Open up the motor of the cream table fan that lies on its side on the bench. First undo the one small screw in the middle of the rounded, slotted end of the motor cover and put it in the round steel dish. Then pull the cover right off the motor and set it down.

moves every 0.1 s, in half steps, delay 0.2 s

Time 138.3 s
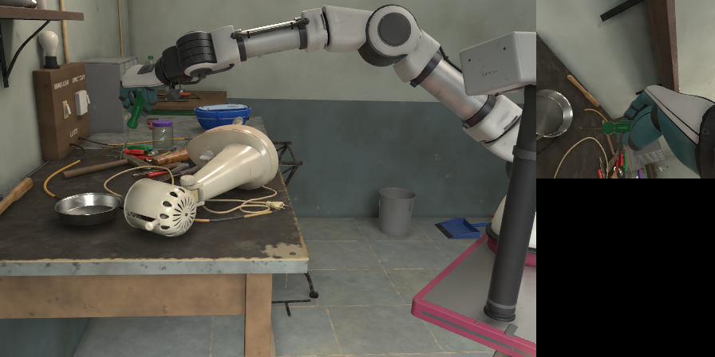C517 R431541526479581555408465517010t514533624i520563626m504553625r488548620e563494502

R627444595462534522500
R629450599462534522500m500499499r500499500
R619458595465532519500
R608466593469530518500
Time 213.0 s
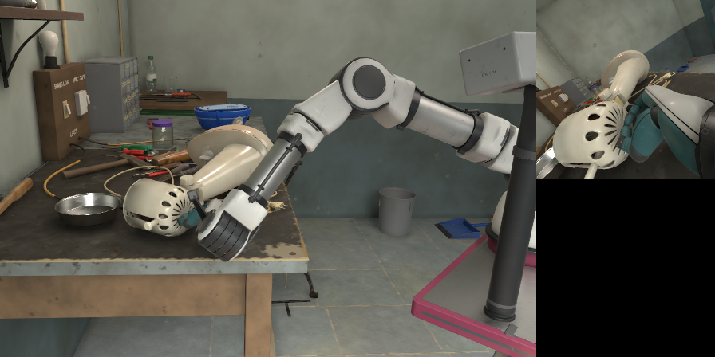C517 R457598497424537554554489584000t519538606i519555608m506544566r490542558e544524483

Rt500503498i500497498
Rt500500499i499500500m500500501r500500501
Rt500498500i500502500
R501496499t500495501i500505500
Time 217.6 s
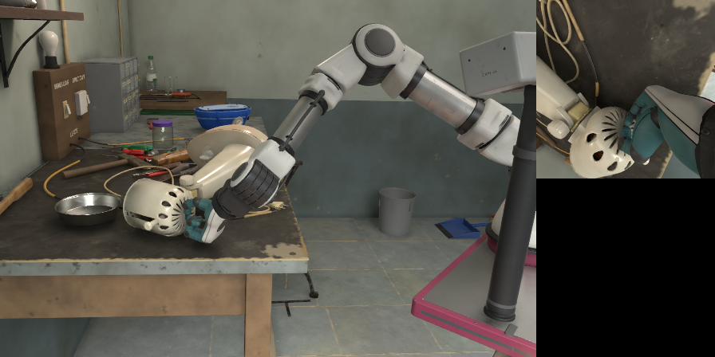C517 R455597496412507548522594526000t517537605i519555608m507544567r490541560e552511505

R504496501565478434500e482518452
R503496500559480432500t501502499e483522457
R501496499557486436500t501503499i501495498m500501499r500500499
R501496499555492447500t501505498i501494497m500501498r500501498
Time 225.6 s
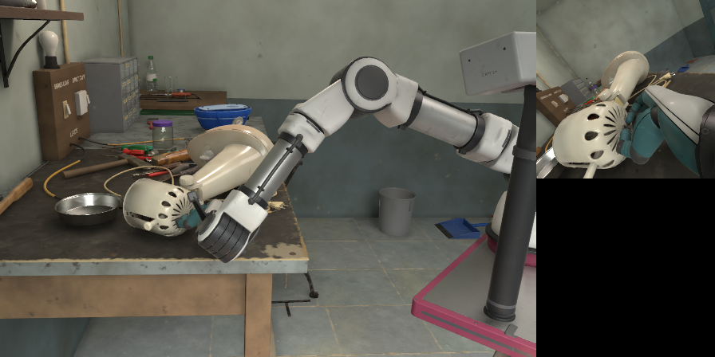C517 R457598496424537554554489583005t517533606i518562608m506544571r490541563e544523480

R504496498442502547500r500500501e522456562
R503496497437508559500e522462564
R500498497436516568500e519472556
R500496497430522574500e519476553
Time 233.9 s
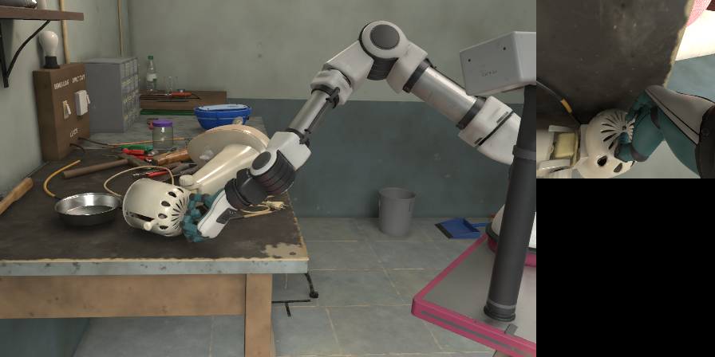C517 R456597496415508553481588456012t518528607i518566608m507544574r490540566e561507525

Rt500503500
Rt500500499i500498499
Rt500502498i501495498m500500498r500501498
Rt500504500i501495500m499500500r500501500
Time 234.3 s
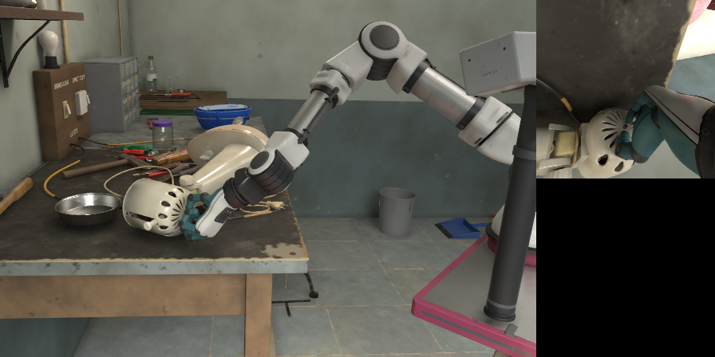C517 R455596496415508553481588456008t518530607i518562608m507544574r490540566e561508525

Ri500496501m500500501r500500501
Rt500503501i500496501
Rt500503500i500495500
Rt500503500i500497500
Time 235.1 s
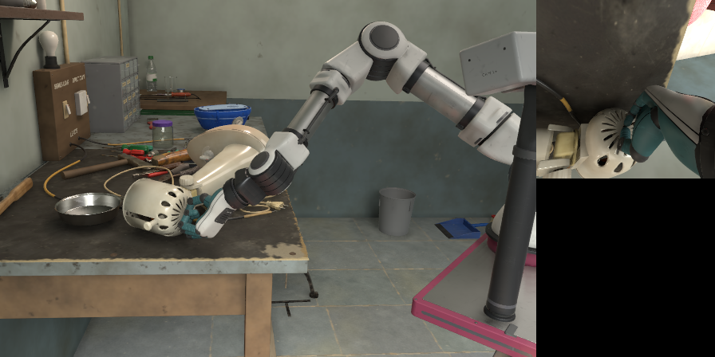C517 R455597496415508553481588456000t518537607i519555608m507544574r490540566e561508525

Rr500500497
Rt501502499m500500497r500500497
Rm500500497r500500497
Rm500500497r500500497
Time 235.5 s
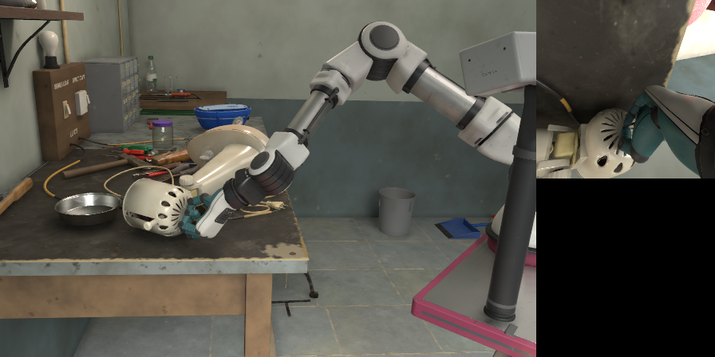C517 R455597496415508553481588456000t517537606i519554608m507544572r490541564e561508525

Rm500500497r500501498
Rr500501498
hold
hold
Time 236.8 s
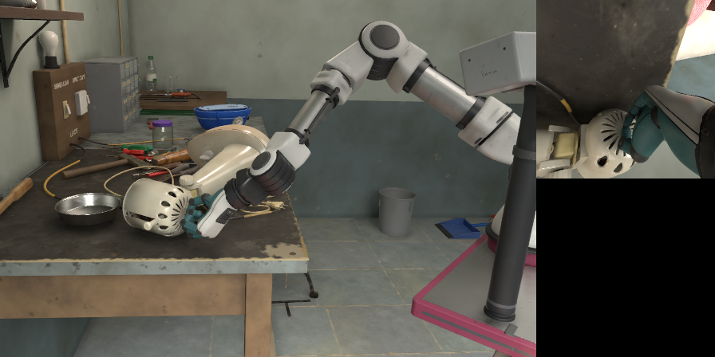C517 R456597495415508553481588456000t518537606i519554608m507544567r490541559e561507525

hold
Rt500502499i500497499
Rt500501500i500499500r500500499
Rt500499500i500501500r500500499
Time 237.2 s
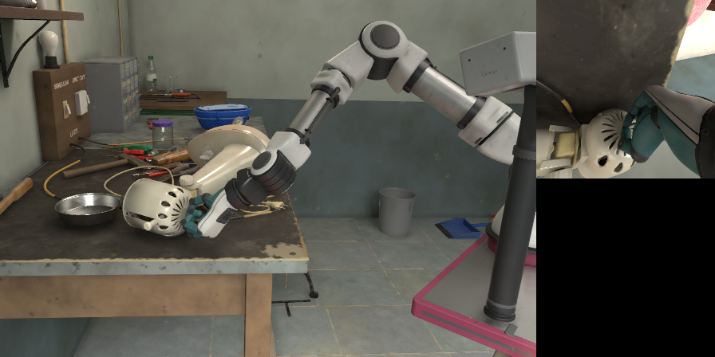C517 R456596496415508553481588456000t517537606i519553608m507544566r490541560e561507525

Rt500496500i500503499
Rt500494500i500505499
Rt500496500i499508499m500500502r500499503
Ri499506500m500500505r500499505
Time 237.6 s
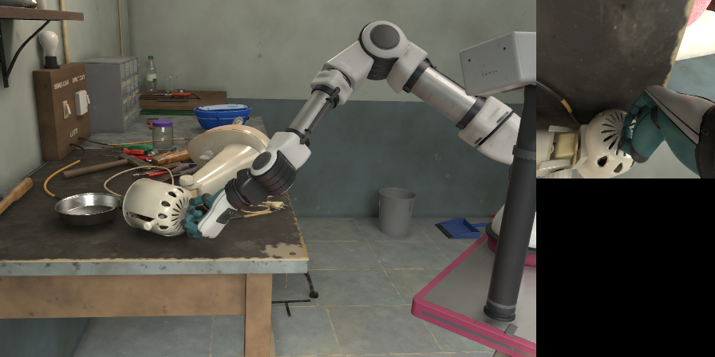C517 R456597496415508553481588456000t517536606i519554608m507544566r490541559e561507525

Rm499500506r500499506
Rm499500505
R499498499
R497498500r500500501
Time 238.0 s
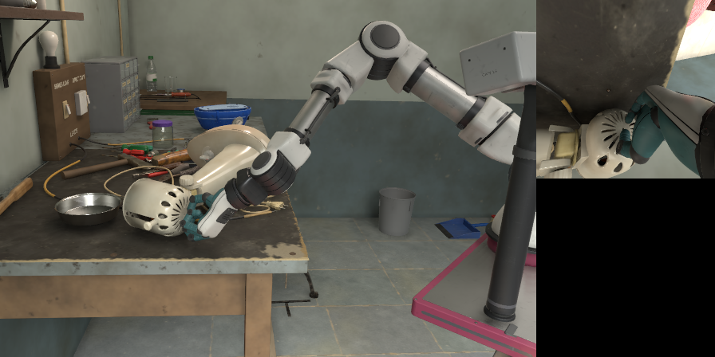C517 R456596496415508553481588456006t517532606i518562608m506544572r490540564e561507525

R497496500m500500501
R499496501t500505500i500495500
hold
Ri501495500
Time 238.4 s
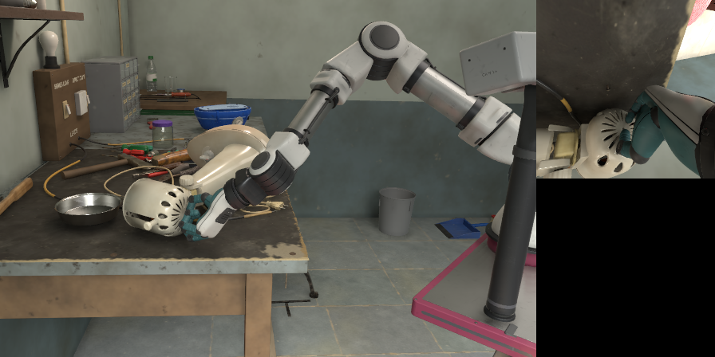C517 R455596496415508553481588456006t517532606i518562608m506543574r490540566e561508525

Ri501495500
Ri501495500
Rt500501500i500495499
Rt500502500i500496499
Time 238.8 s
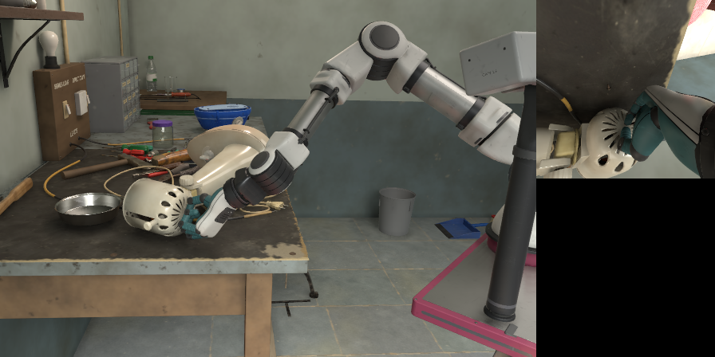C517 R455596496415508553481588456000t517537606i519557608m506543574r490540566e561508525

Rt500503500
R501498499504500498500t500504500
R501498499520496491500t500504500i500499500
R501498499538492480500t500501499i500498499
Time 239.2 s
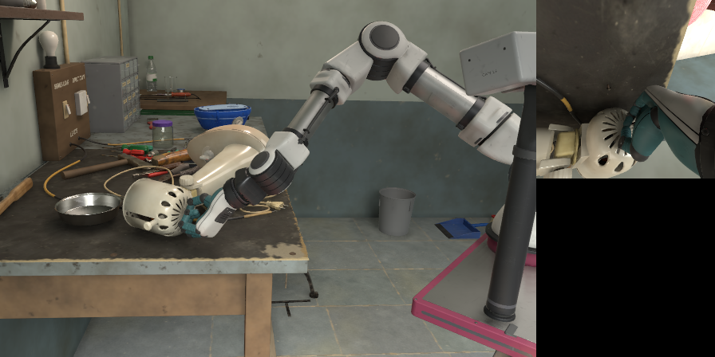C517 R455596496415508553481588456000t517539606i519552608m506543574r490540566e561508525

R501498499550492473500t501501498i501496498m500500498r500500498e482486434
R501498499558492467500t501502498m500500497r500500497e477496429
R501500499565494463500m500500497r500500497e472506424
R503498497569494458500t500502499m500500497r500501498
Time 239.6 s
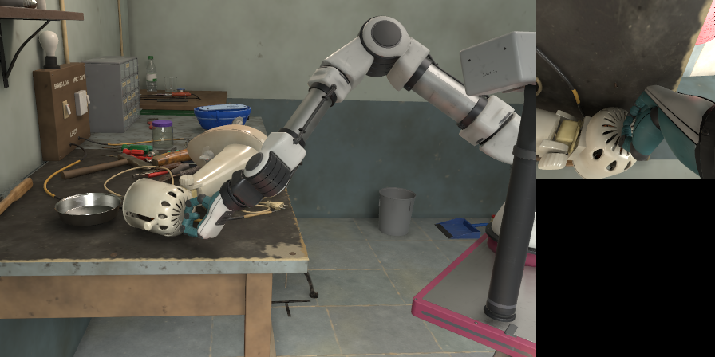C517 R455597496414505550496598483000t518540606i519551608m506543573r490540565e558505512

R504500498571490454500r500501498
R504498501573484448500m500500498
R504498501572480441500
R503496500566478436500
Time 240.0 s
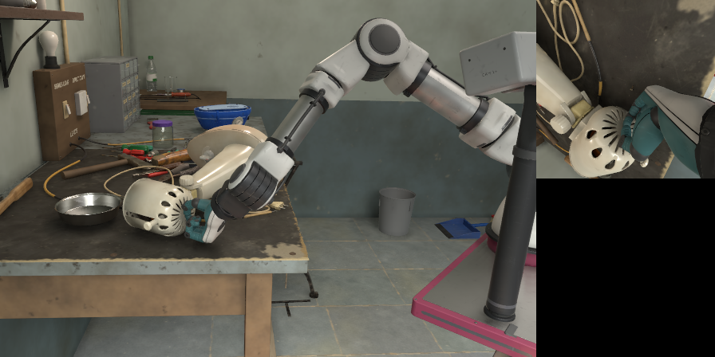C517 R455597496412507547521594526000t518540606i520551608m506543569r490541562e554507501

R503498500562478432500
R504498501556482435500i500498499
R504496501556490443500
R503496500557496454500
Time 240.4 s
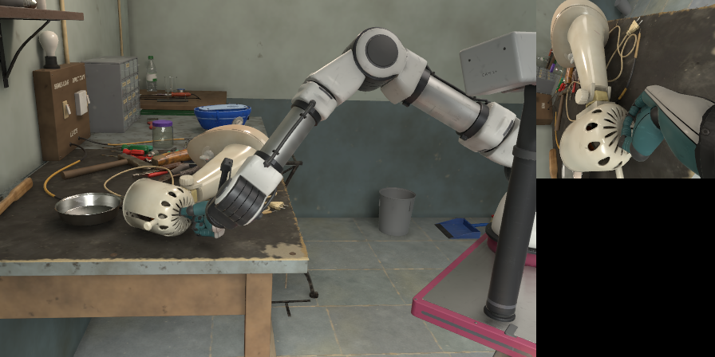C517 R456598496413529539549547574000t517540606i520551608m506543568r490541561e549512488

R501498499553500464500
R503498500544502473500t500502499i500499499
R503496500528502485500
R501496499
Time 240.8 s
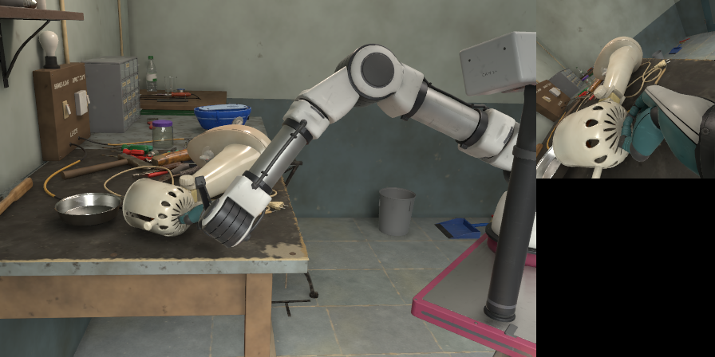C517 R456598496421538549554504584000t517540606i519551608m506543568r490541561e546519480

R501496501503500500500
R503498500
R506496497499498499500t500501499
R517494491497492489500t500498500i500502500m500500501r500500501
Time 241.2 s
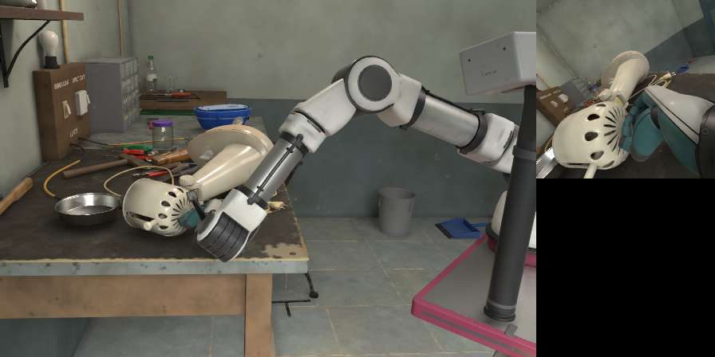C517 R456598497424537554554489583000t517540606i519551608m506543568r490541561e545522477

R529490486496484477500t500493501i499509500m500500502r500499503
R535488489496478469500t500491502i498513501m500501504r500499505
R532492495495474462500t500492501e529442536
R531494502491466451500t500496499i499505500m500500502
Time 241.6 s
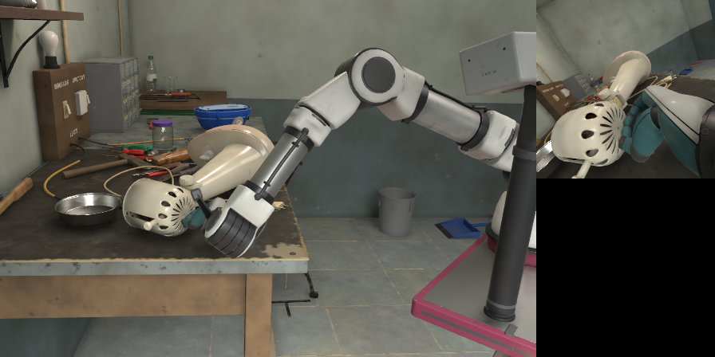C517 R460598494425546547546485588000t517536606i519557608m506543570r490540563e548514479

R530496509491458439500t500499499m500500502
R529498513489452432500
R526502516489450427500
R522504515489452430500m500500501
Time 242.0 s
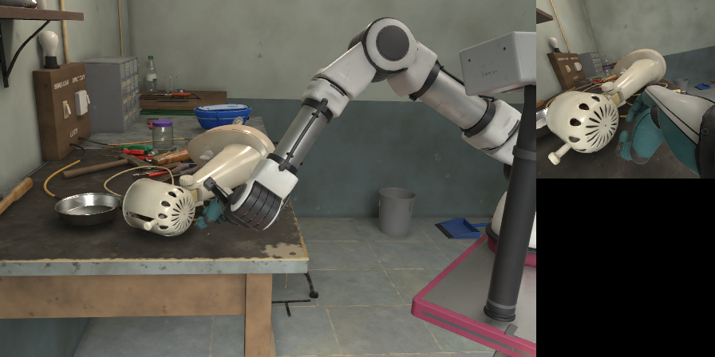C517 R466598494435570530520478596009t517530606i518564608m506544573r490540566e554504487

R515506514490454435500
R507508513491460445500
R502512510493470458500
R493516507495476465500
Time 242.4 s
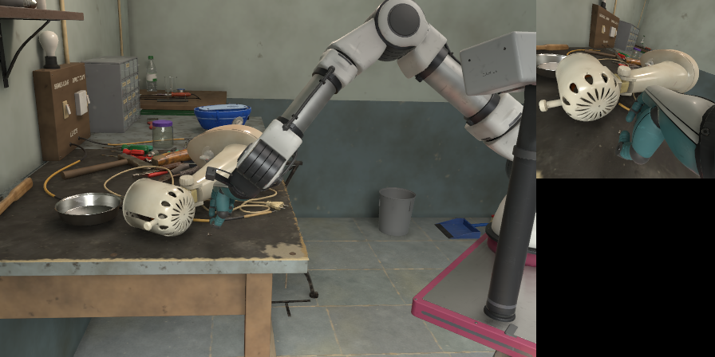C517 R472601497476597506472488595009t517530606i517565608m506544574r490540566e562496502

R490518507496480472500
R493512504497488483500
R499502501498494493500
hold
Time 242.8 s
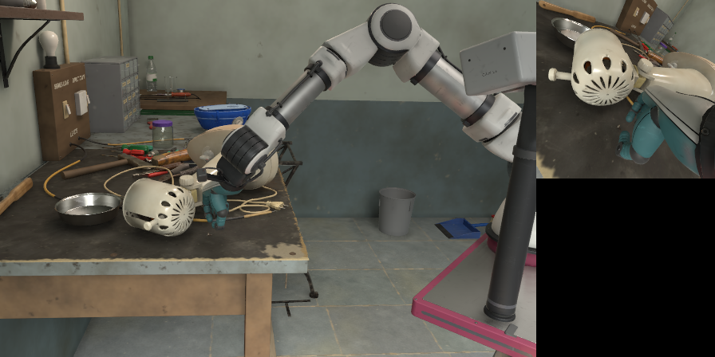C517 R471605498497600501457498590009t517530606i517565608m506544574r490540566e560500506

hold
R500502503501518501500
R499506504504536501500
R496510504507546501500
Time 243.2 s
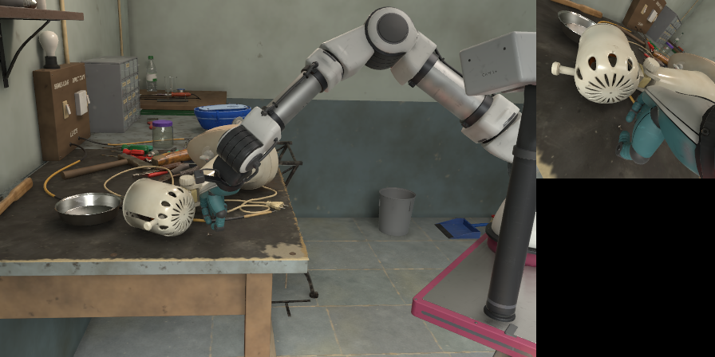C517 R471606499501600500454500589009t517530606i517565608m506544574r490540566e559501507

R496510507507550501500
R497512506504544501500
R499512504504534501500
R500512503503518500500
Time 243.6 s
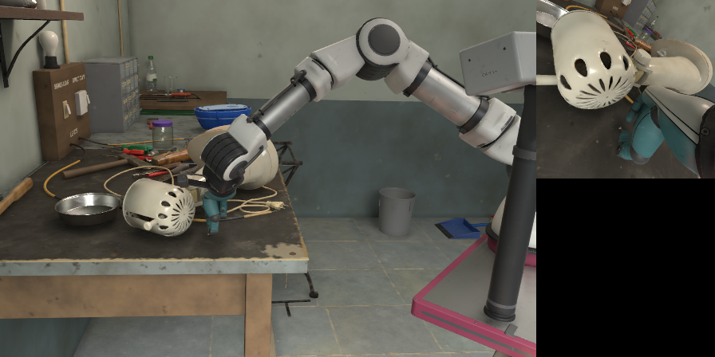C517 R470608500500600504487496599009t517530606i517565608m506544574r490540566e552509501

R500512500
R501508501
hold
hold
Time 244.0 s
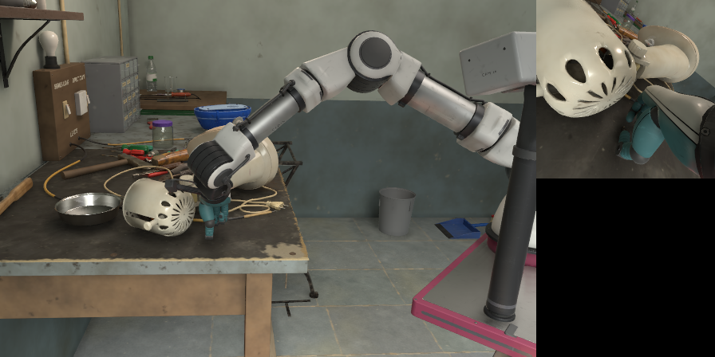C517 R470611501500600505498495600009t517530606i517565608m506544574r490540566e550513500

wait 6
R501498501
hold
R503500500
hold
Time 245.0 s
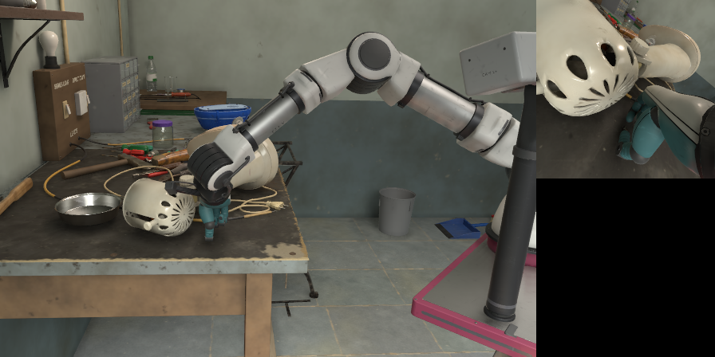C517 R470612501500600505498495600009t517530606i517565608m506544574r490540566e550513500

R501500499
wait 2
Rt501504501i501496500
hold
Ri500495500
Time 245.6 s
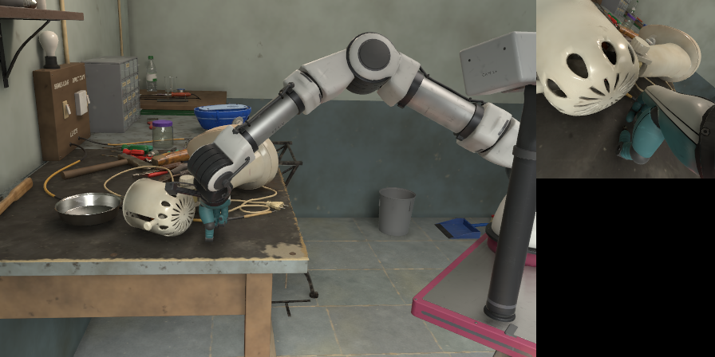C517 R470612501500600505498495600009t517530606i518565608m506544574r490540566e550513500

Rt500502500i500495500
Ri500495500
Rt500502500i501495500
Rt500502500i501495500
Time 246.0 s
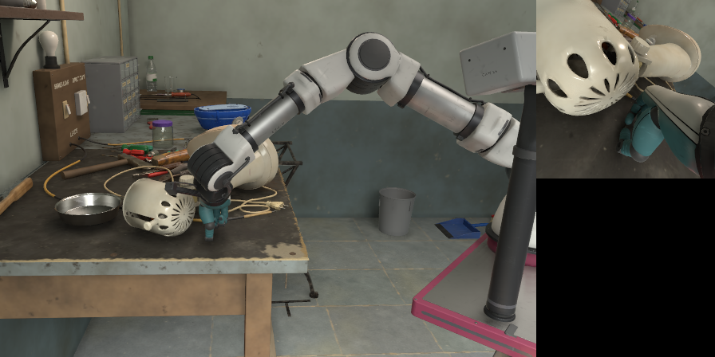C517 R470612501500600505498495600002t518535606i518558608m506544574r490540566e550513500

Rt500503500i501495500
Rt500499500i500499500
Rt500501498i500498498m500500498r500500498
Rt500502498m500500497r500500497
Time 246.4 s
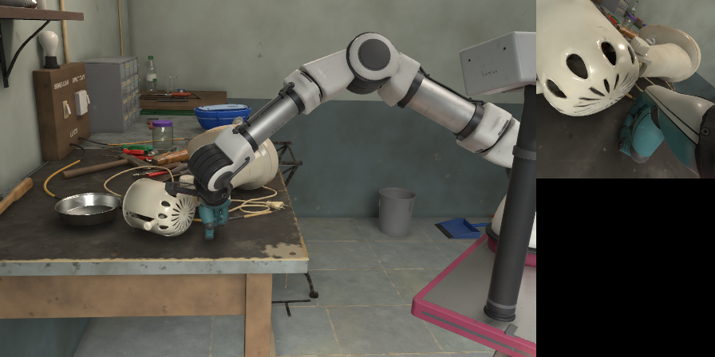C517 R470612501500600505498495600000t517536606i519554608m506544574r490540566e550513500

Rt501504498i501497498m500500497r500500497
Rt500502500m500500497r500500497
Rt500501500m500500497r500500497
Rt500501500i500498500m500500497r500500497
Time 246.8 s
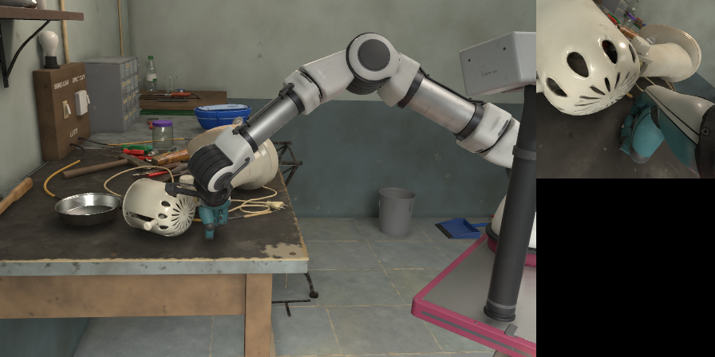C517 R470612501501600505498495600000t518538605i520552606m506544571r490540563e550513500

Ri499499500m500500497r500501498
R503490500
R503484500t500501500i500499500
R501480499m500500501
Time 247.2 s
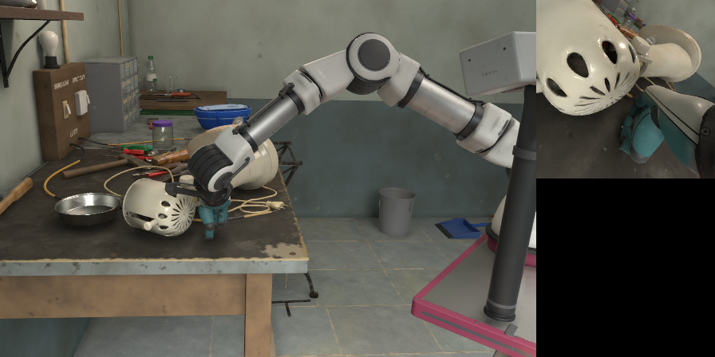C517 R470612501500600505498495600000t518538605i519551607m507544567r490541560e550513500

R501480499r500500501
R504476498
R507472498i500498500
R511470494
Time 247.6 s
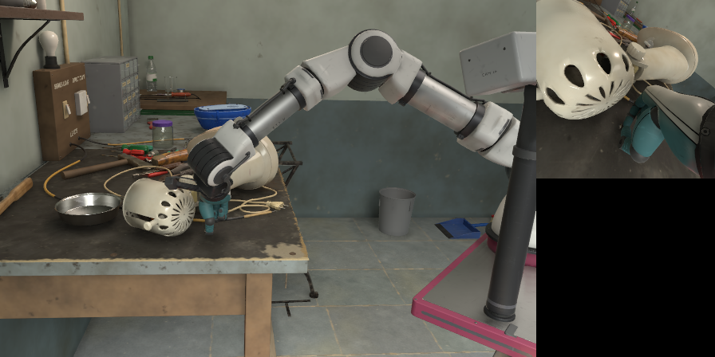C517 R470608501501600505498495600000t518538605i519551607m507544568r490541560e551511500

R513472493t500502500
R508480494
Ri500498499
Rt500503499
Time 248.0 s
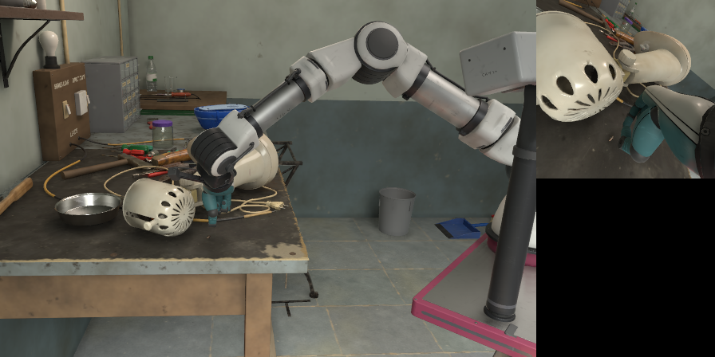C517 R472603500500600505498495600000t517538606i519551608m507544568r490541560e553507500

Ri501497498r500500499
Rt501503499m500500499
Rt501503499m500500498r500501498
R501500499500486500500t501502499i500499499m500500499r500501500
R500502494501464501500t500497500i499505500m500500503r500499503
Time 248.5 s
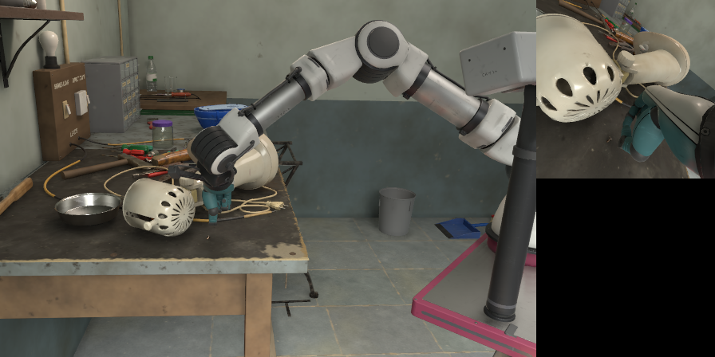C517 R472603500500600505498495600000t518539606i520550607m507544567r490541559e553507500

R501504493501448501500t500493501i499511500m500500506r500498506
R501508493501440501500t500492502i498511500m500500503r500499505
R501508493501436501500t500495501m500500502r500500504
R501508490500434503500t500498500m500500503
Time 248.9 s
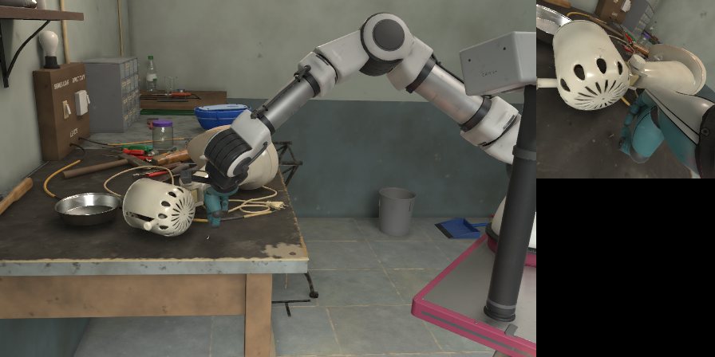C517 R471605499499600506471494596001t518535606i519558607m507544571r490540563e556504502

R501508490499434501500m500500502
R500508492499434501500m500500502
R498510493501446501500
R494510495501462501500
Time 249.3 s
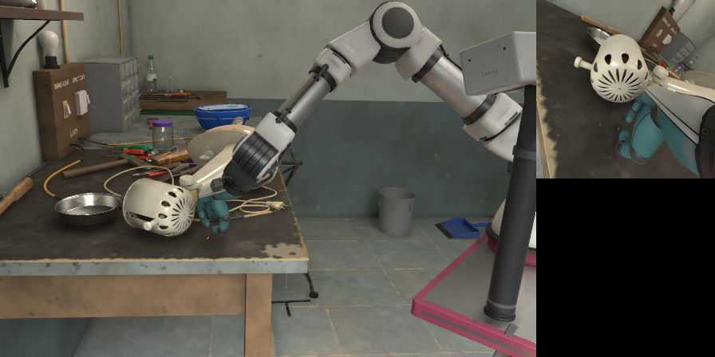C517 R471607497496600505431494572007t518532607i518562607m507544573r490540566e562498507

R493514499500478500500i500501501
R492516503i500502501
R493514504
Ri500504501
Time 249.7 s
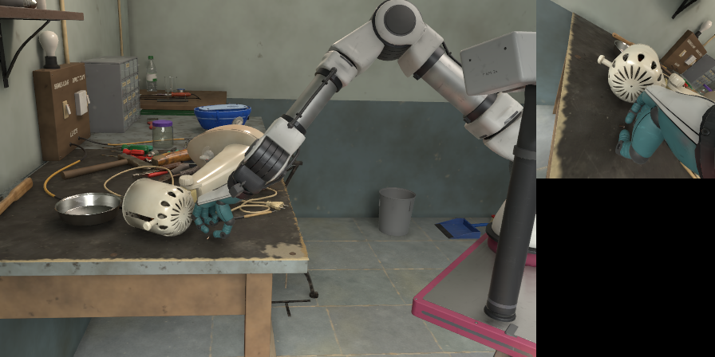C517 R470610496493600504415492553006t518532607i518560607m507544574r490540566e563497512

Ri499505501
hold
Ri499506501
Ri499506501
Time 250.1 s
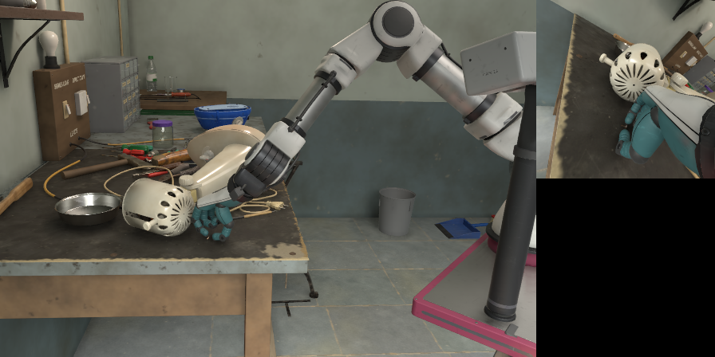C517 R470611496492600505415491552005t518532607i518560607m507544574r490540566e563497512

R496500504i499507501
R496498504
hold
Ri499506501
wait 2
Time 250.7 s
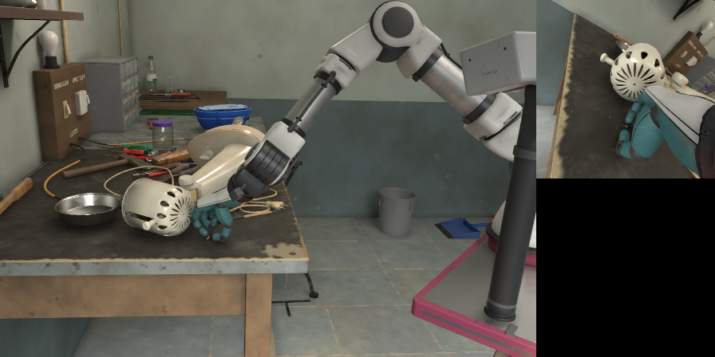C517 R470611496493600504415491552006t518532607i518562608m507544574r490540566e563497512

R496498507499512499500
R496498507499522499500
R496500507500526497500
R496502510500522497500i499506501
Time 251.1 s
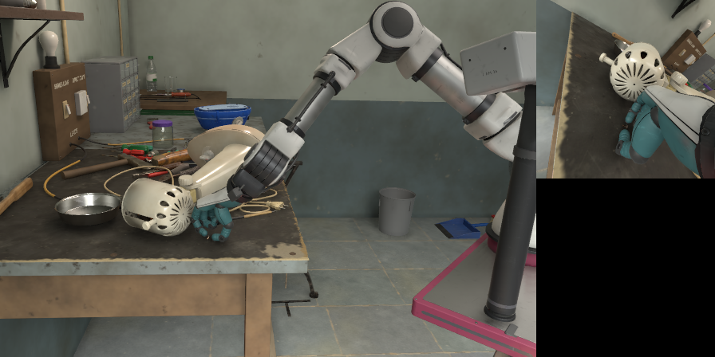C517 R470611496493600505419491557007t518532607i518562608m507544574r490540566e562498510

R498504511499514499500i499506500
R499504513497510497500
R499504513
hold
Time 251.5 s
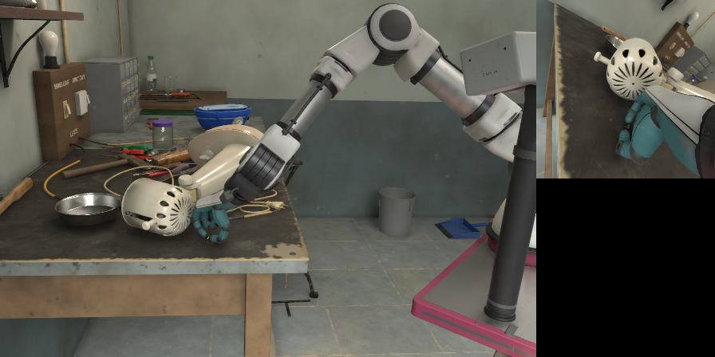C517 R470612496493600506424491564007t518531607i518563608m507544574r490540566e561499508

hold
R504498507499502499500i498505501
R507496504500502500500
R507496501t500499500
hold
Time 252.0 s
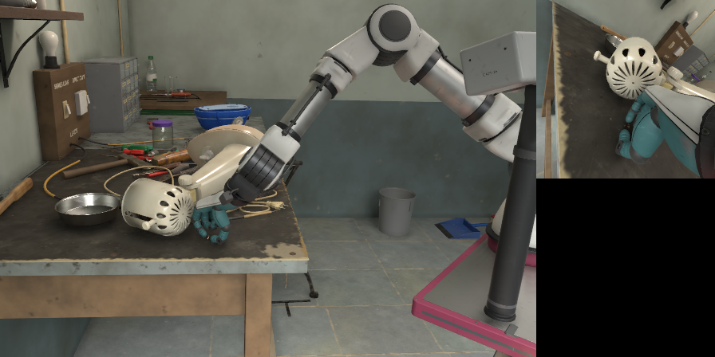C517 R470612496493599507424490564008t518532606i517565608m507544574r490540566e561499508

Ri499500500
Ri500498500
Rt500505500i501496500
R500498500t500504500i501495499
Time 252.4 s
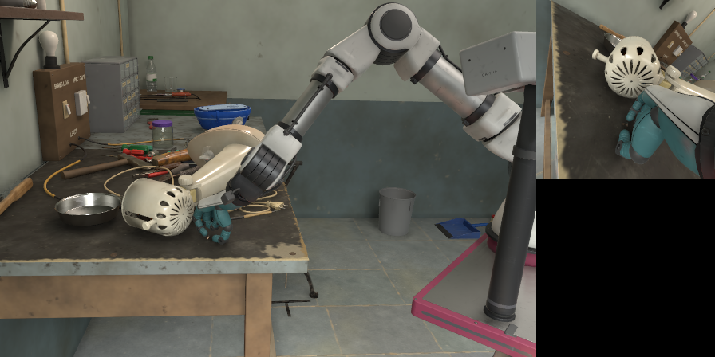C517 R471612496493600506425490565010t518531606i517567608m507544574r490540566e561499508

R499500499500496500500i501494499
R499500499499494499500i501495500
Ri500495500
R499500501499496499500t500501500i500495500
